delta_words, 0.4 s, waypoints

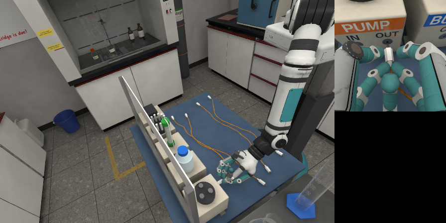R 119 717 347, -76 59 -27, 25 65 72, 23, tips 0 -28 146, 27 -9 147, 6 7 148, 12 -17 93, -8 -2 147. Base. Camera 775, -12 66 75, 98 18 0

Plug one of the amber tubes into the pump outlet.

R left 8 near 4 tipaway 0 close 15t500500500i500500500m494494496r500500500l506504497 B500500500
